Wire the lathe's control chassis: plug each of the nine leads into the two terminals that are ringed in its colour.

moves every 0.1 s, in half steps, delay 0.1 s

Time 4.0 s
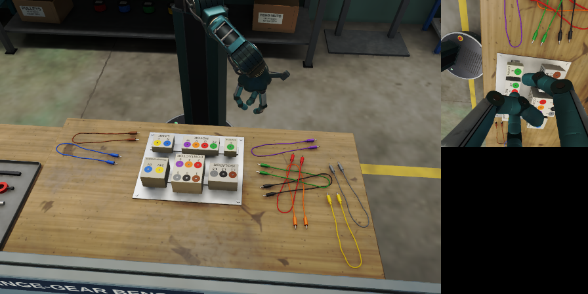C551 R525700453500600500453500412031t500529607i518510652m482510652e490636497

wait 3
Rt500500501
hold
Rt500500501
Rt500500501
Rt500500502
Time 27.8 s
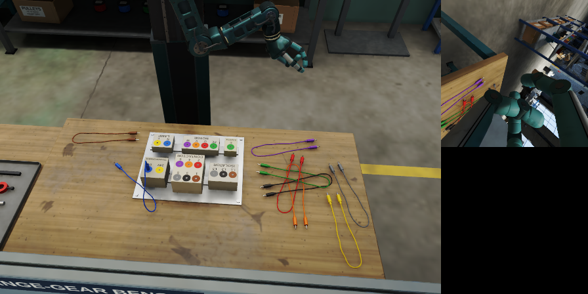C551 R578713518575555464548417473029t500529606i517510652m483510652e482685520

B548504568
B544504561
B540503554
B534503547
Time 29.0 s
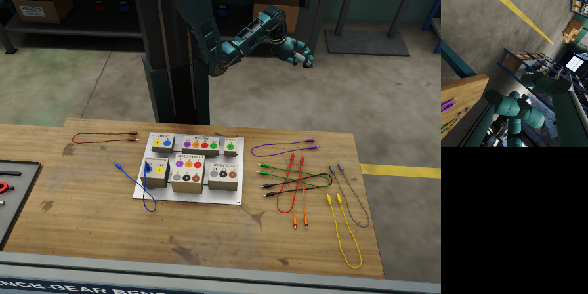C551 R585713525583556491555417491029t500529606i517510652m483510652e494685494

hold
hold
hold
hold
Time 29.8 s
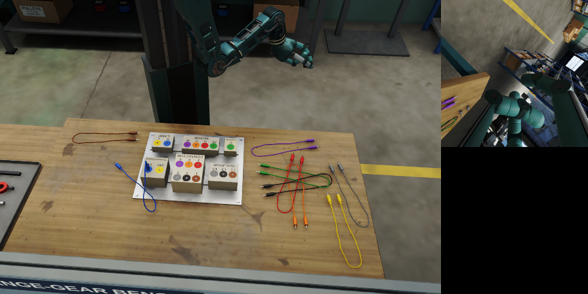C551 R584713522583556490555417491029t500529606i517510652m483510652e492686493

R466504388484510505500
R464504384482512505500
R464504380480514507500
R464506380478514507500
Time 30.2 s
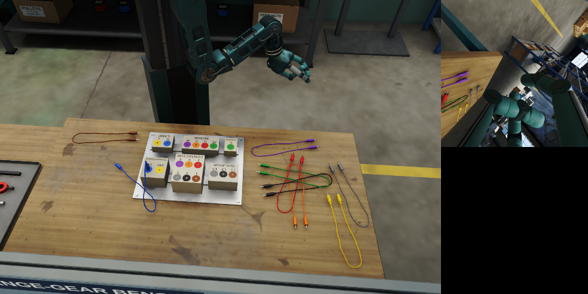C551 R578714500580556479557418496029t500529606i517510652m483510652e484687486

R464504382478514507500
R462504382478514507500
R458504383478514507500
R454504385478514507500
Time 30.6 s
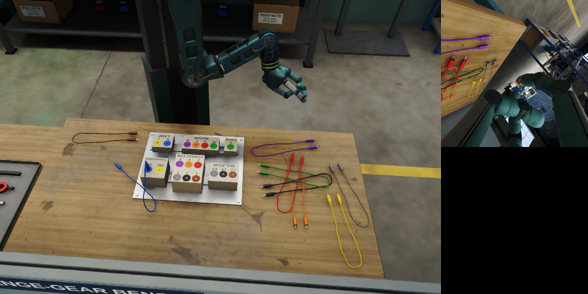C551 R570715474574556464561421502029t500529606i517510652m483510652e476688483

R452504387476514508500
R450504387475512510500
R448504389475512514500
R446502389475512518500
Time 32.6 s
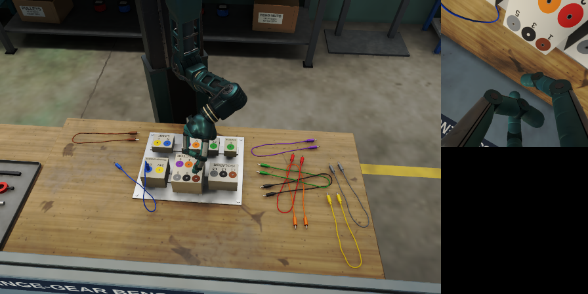C551 R475716406473576441596520481029t500529606i517510652m483510652e472687491

R384498532538532523500
R384500538539534519500
R386500540539538513500
R387500542539542509500
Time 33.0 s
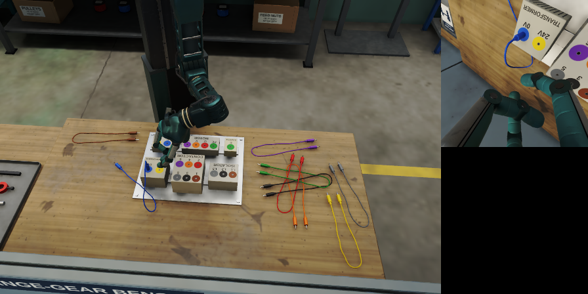C551 R449716413449581471585542469029t500529606i517510652m483510652e476688487

R385502542536544504500
R387508542534544498500
R404526535530544494500
R427548523526540494500
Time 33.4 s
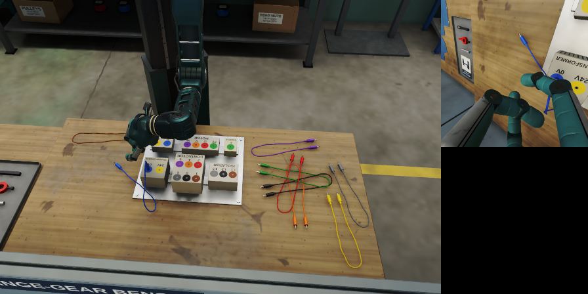C551 R425717423445583510573554457029t500529606i517510652m483510652e476687475

R454570507518534495500
R478582496510528495500
R494588498506522496500
R501586508504516498500
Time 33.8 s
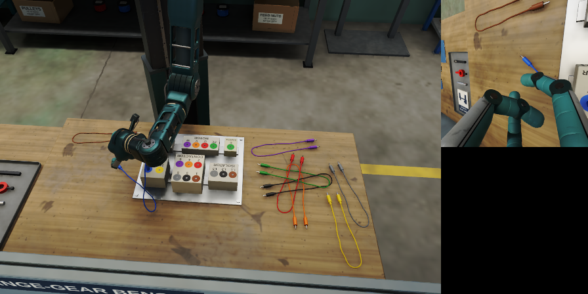C551 R414731427454582535563557447029t500529606i517510652m483510652e470684460

R499570512502508498500
R497548510
R496526504
hold
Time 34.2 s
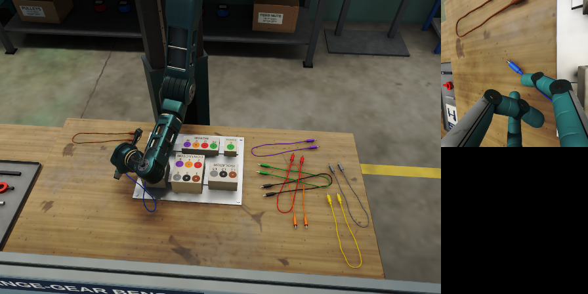C551 R414745429458582540559558444029t500529606i517510652m483510652e467682453

hold
hold
R495512510500502500500
R489522519
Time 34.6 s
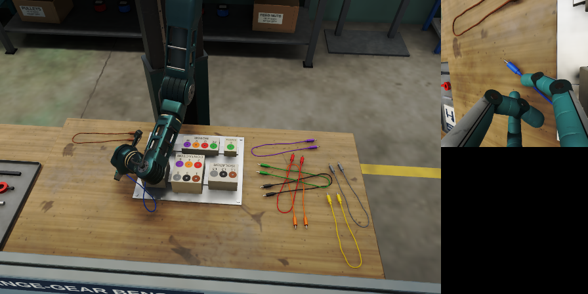C551 R414746429458582540560557444029t500529606i517510652m483510652e467682453

R487528521
R489528517500502500500
R491526513
R494522506
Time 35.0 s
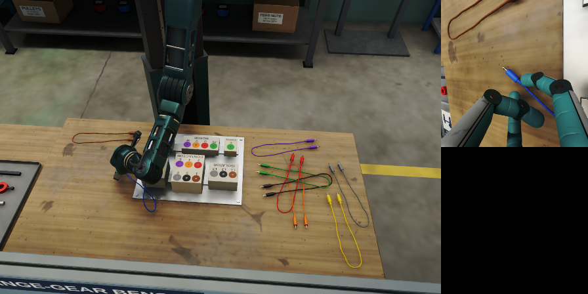C551 R411752433459582540559558443029t500529606i517510652m483510652e466681452

R496516504
R498512502i500500501m500500501
Ri502501502m498501502
Ri503502503
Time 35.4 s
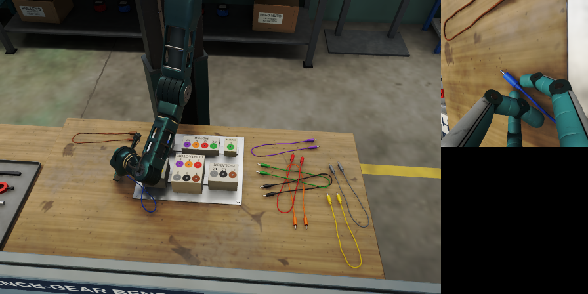C551 R410754433458582540558558443027t500529606i515509651m485509651e464680450

Ri505503503m496502503
Ri506504503m495503503
Ri495497500m505497500
Ri489494494m511494494
hold
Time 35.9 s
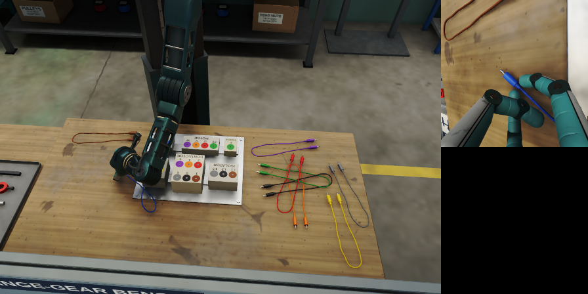C551 R410754433459582540558558443025t500529606i514508651m486508652e464680450

R498504502500500500500i497498498m503498497
Ri498500500m503499499
Ri498499500
Rt500499497
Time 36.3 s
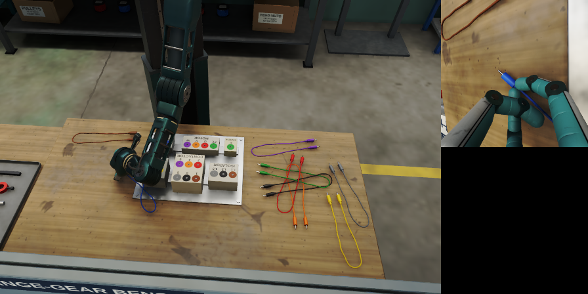C551 R410756433459582540558557443017t500529607i509505649m491505649e464680450

Rt500499498m504498498
hold
hold
R500506502t500501501i496498499m506497497
R498508502i495497498m507496496
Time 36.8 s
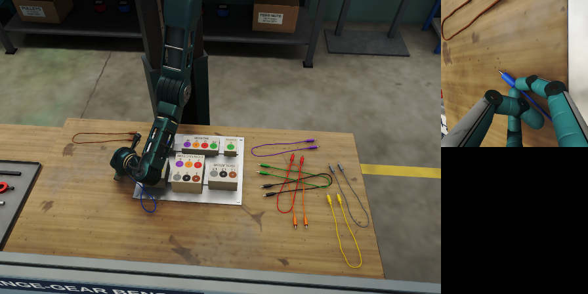C551 R410755433459582540558557443016t500528604i509505649m491505649e464680450

R498508502t500501502i495497498m507496496
R498506502
R498492500
R500478500
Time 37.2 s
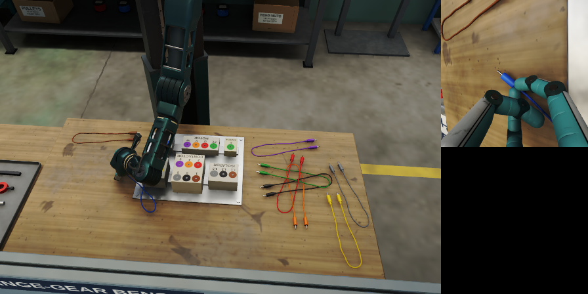C551 R410756434459582540558558443016t500529607i508505649m491505649e464680450

R500464502t500500498i494497497m507496496
R502462502i493496496
R502476502i492496496
Rm507496496
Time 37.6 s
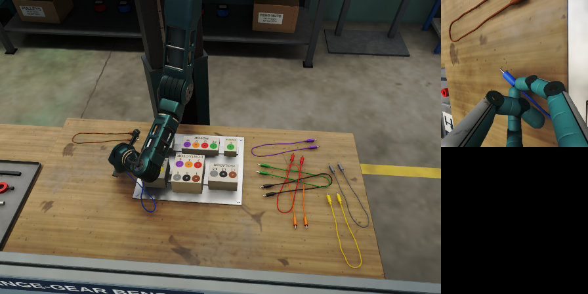C551 R410750434459582540559557443015t500529605i509505650m493504648e466682455

hold
hold
hold
hold
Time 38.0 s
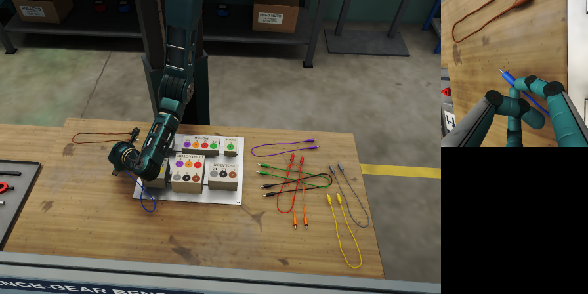C551 R410749434459582540558557443015t500529605i508505650m493504648e466683456

hold
hold
hold
R500484500
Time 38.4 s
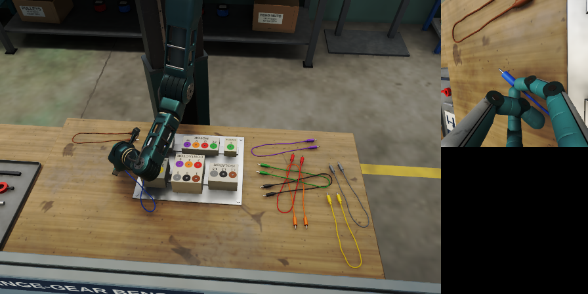C551 R410749434459582540558557443014t500529605i507504649m493504648e466683456

R500466500
R500442500498496500500
R502426504498492498500
R511428519495492482500
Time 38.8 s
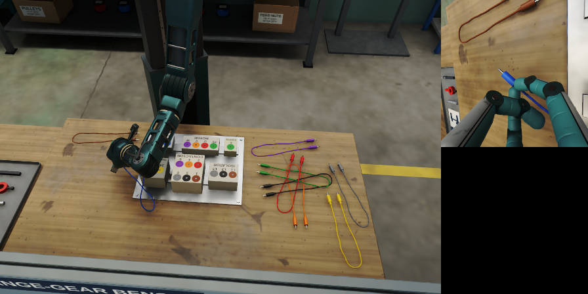C551 R410742433458582539559557443014t500529605i507504649m493504648e468684459

R523442537492494464500
R532464554484494445500
R538484564474496436500
R544494561461498434500
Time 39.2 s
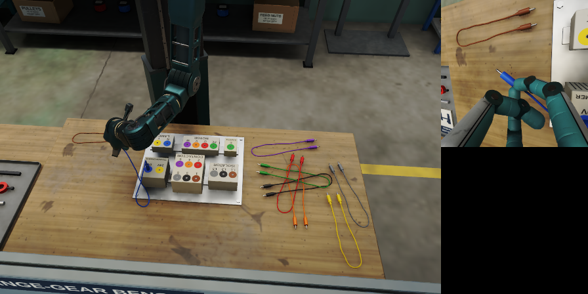C551 R415730440478592531573537443014t500529605i507504649m493504649e471687471

R548498553454500437500
R551498543448502441500
R552500532442504446500
R556502526440504450500
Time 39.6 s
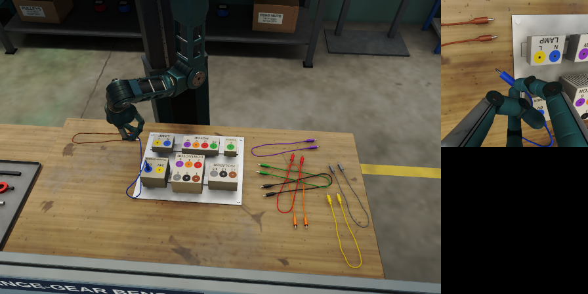C551 R426730451523597500578482441014t500529605i507504649m493504649e475688481

R560502520441500452500
R563500516441494456500
R559500512443490460500
R536512502457488459500
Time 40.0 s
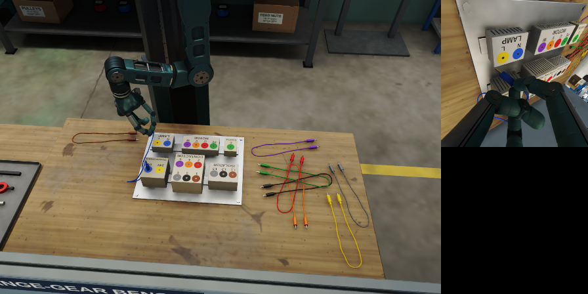C551 R439729455554575462563434459014t500529605i507504649m493504649e482688484

R514526493473486460500
R514528497490488465500
R524524504498492474500
R520514505501496486500
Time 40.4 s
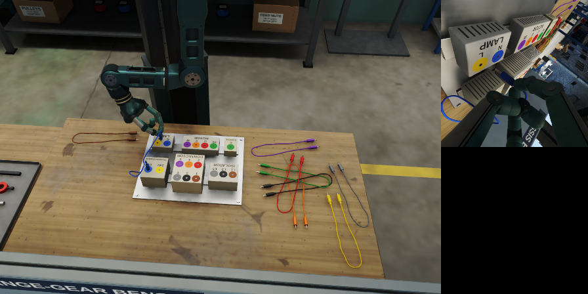C551 R446733454576547454543412481014t500529605i507504649m493504649e476688483

R510504503
hold
hold
hold
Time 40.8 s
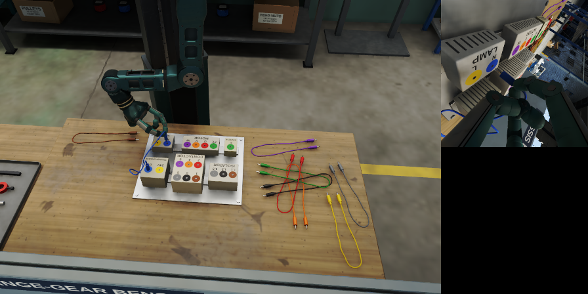C551 R449734455579542455538409482014t500529605i507504649m493504649e475688483

hold
hold
hold
hold
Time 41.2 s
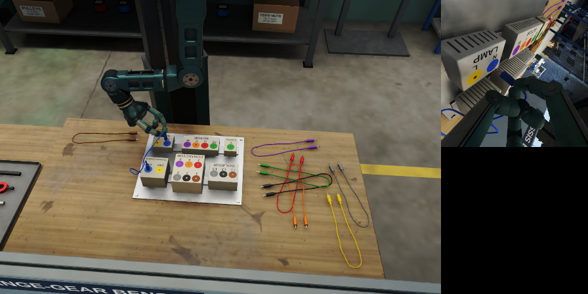C551 R448734455579542456538409481014t500529605i507504649m493504649e475688483

hold
hold
hold
hold
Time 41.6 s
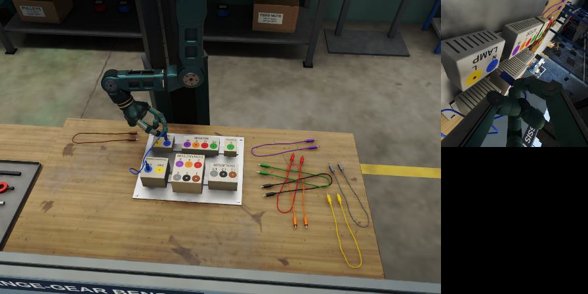C551 R449734455579542456538409481014t500529605i507504649m493504649e475688483

hold
R500504500494500496500
R500508502489500493500
R500508502
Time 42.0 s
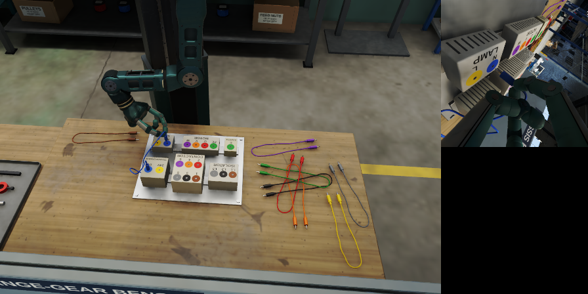C551 R449735455580539454536408484014t500529605i507504649m493504649e475688483

R500510502498500496500
R500512500
R500514500500500500500
R500514500
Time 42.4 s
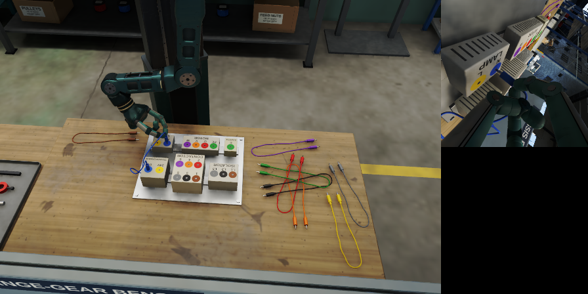C551 R449737455581536454533407486014t500529605i507504649m493504649e473688483

R500514500
Ri493496496
hold
Rt500500501
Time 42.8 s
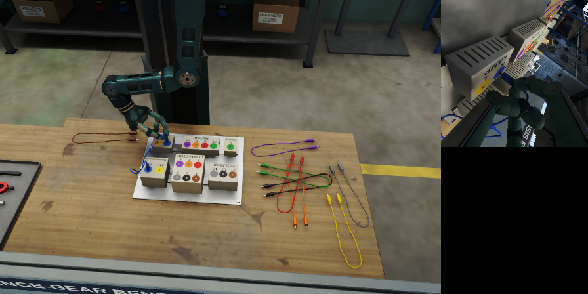C551 R449739456581536454534407486014t500529605i507504649m492504649e472688483

Rt500500502
hold
hold
Ri507504500m492504500
Rt500500498i509505499m491505499
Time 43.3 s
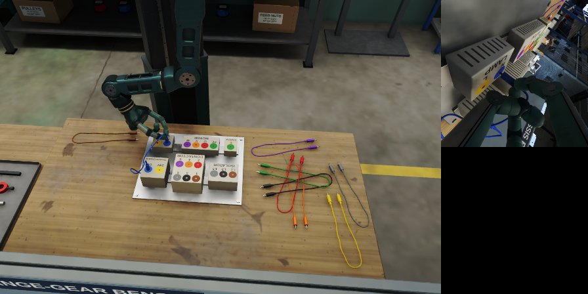C551 R449739456581536454534407486014t500529607i507504649m492504649e472688483

Ri509505499m491505499
Ri509505501m491505501
R500500500i504502503m496502503
Ri501501504m499500504
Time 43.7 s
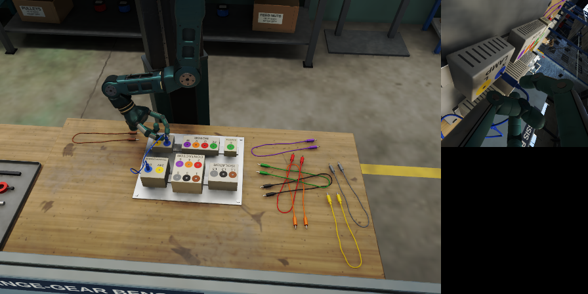C551 R449739455581536454534407486028t500529605i516509648m483510648e473688483

Rt500500501
Rt500500502m502499502
hold
hold
R504498498
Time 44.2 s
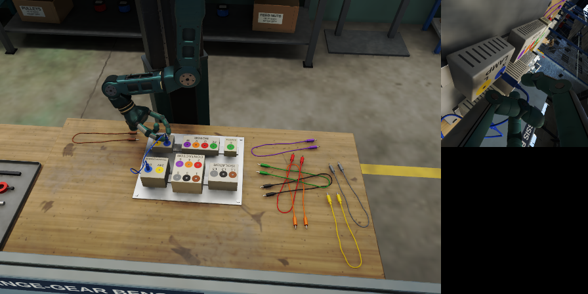C551 R449739455581537454534407486030t500530607i518510652m483510652e473688483

R506494498
hold
R502498498
hold
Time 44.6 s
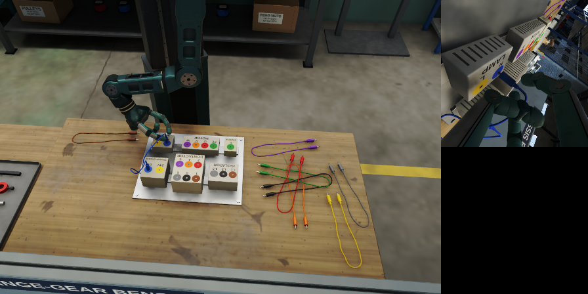C551 R449738455581537454534407486030t500530607i518510652m483510652e473688483

hold
Ri491495500m508495500
Ri482489490m518489490
Ri482489489m518489489
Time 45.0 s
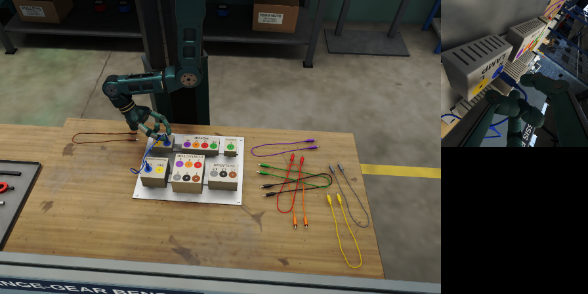C551 R449738455581537454534407486024t500530607i513508652m487508653e473688483

Ri482490488m518490488
Ri483490487m517490487
hold
Rt500500499
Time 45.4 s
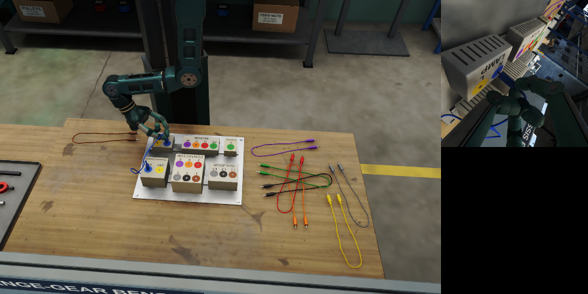C551 R449738455581536454534407486016t500529607i508505649m492505649e473688483

Rt500500498
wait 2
Ri505503498m495503498
Rt500500501i509505499m491505499
Rt500500502i509505499m491505499
